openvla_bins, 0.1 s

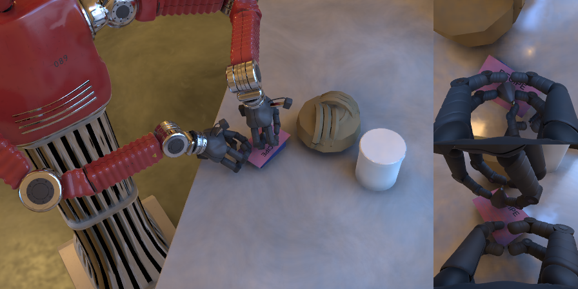R 85 12 1471, 84 11 53, 28 74 -61, 5, tips 0 -10 147, 18 11 108, -18 11 108, -18 -11 108. L 148 -20 1468, 35 60 72, -16 79 -59, 3, tips 18 14 128, 18 -5 126, -18 -21 131, -18 23 131. Camera 1212, -9 -61 -79

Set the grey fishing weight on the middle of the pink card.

128 128 128 128 128 128 12 128 129 128 128 128 128 128 128 128 128 128 128 128 133 130 128 128 128 7 128 128 128 128 128 128 128 128 128 128 128 128
